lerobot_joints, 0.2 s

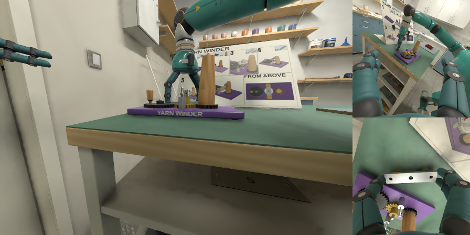R joints 134 36 -87 66 -73 90 -58, 593 -9 31, 1 -1 -100, 44 -90 1, 108, tips 0 -63 146, 12 61 147, -12 61 147. L joints 28 53 49 114 -48 82 -110, 407 315 156, 33 -94 -7, -88 -33 33, 126, tips 0 75 145, 12 -74 147, -12 -74 147. Torso joints 336. Base. Camera 182 4 43, 98 4 -18, 4 -100 0
{"right_j1.pos": 133.8, "right_j2.pos": 36.5, "right_j3.pos": -87.1, "right_j4.pos": 66.1, "right_j5.pos": -72.9, "right_j6.pos": 90.2, "right_j7.pos": -58.2, "right_grip.pos": 85, "right_thumb_x.pos": 0.0, "right_thumb_y.pos": -63.5, "right_thumb_z.pos": 145.8, "right_index_x.pos": 11.5, "right_index_y.pos": 61.2, "right_index_z.pos": 147.1, "right_middle_x.pos": -11.5, "right_middle_y.pos": 61.0, "right_middle_z.pos": 146.6, "left_j1.pos": 28.3, "left_j2.pos": 53.0, "left_j3.pos": 48.5, "left_j4.pos": 114.0, "left_j5.pos": -48.4, "left_j6.pos": 82.1, "left_j7.pos": -110.2, "left_grip.pos": 100, "left_thumb_x.pos": 0.0, "left_thumb_y.pos": 75.1, "left_thumb_z.pos": 145.4, "left_index_x.pos": 11.5, "left_index_y.pos": -74.1, "left_index_z.pos": 146.5, "left_middle_x.pos": -11.5, "left_middle_y.pos": -74.1, "left_middle_z.pos": 146.5, "t1.pos": 336.3, "forward.pos": 0.0, "left.pos": 0.0, "turn_left.pos": 0.0}

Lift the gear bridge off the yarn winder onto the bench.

{"right_j1.pos": 134.5, "right_j2.pos": 36.4, "right_j3.pos": -86.8, "right_j4.pos": 65.5, "right_j5.pos": -72.6, "right_j6.pos": 91.1, "right_j7.pos": -58.5, "right_grip.pos": 89, "right_thumb_x.pos": 0.0, "right_thumb_y.pos": -66.5, "right_thumb_z.pos": 145.8, "right_index_x.pos": 11.5, "right_index_y.pos": 65.2, "right_index_z.pos": 147.1, "right_middle_x.pos": -11.5, "right_middle_y.pos": 64.0, "right_middle_z.pos": 146.6, "left_j1.pos": 28.3, "left_j2.pos": 53.0, "left_j3.pos": 48.5, "left_j4.pos": 114.0, "left_j5.pos": -48.4, "left_j6.pos": 82.1, "left_j7.pos": -110.2, "left_grip.pos": 100, "left_thumb_x.pos": 0.0, "left_thumb_y.pos": 75.2, "left_thumb_z.pos": 145.4, "left_index_x.pos": 11.5, "left_index_y.pos": -74.1, "left_index_z.pos": 146.5, "left_middle_x.pos": -11.5, "left_middle_y.pos": -74.1, "left_middle_z.pos": 146.5, "t1.pos": 336.3, "forward.pos": -0.2, "left.pos": 0.0, "turn_left.pos": 0.0}
